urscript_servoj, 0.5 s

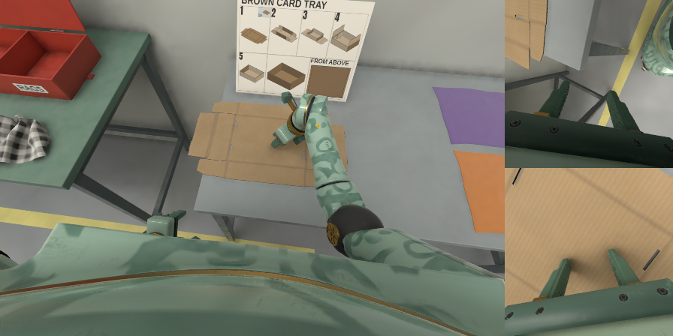R joints 31 -13 -9 66 156 92 120, 537 -42 798, 23 25 -94, 72 -70 -1, 60. L joints -32 40 -36 142 3 -85 -9, 206 205 840, 51 0 -86, -86 -1 -51, 60. Torso joints 384. Base. Head 7 63. Camera 113 8 1400, 45 5 -89, 12 -99 0
servoj([0.5374, -0.2335, -0.1576, 1.1502, 2.7157, 1.6108, 2.0863]) # right
rq_move(116) # right
servoj([-0.5589, 0.6941, -0.6278, 2.4767, 0.0508, -1.4809, -0.1638]) # left
rq_move(116) # left
set_torso([0.384])
set_base([0.000, 0.000, 0.0000])
set_head([0.1200, 1.0994])

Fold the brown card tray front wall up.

servoj([0.5316, -0.2378, -0.1595, 1.1454, 2.7068, 1.6002, 2.0923]) # right
servoj([-0.5584, 0.6939, -0.6275, 2.4768, 0.0520, -1.4816, -0.1641]) # left
set_base([0.000, 0.000, -0.0002])
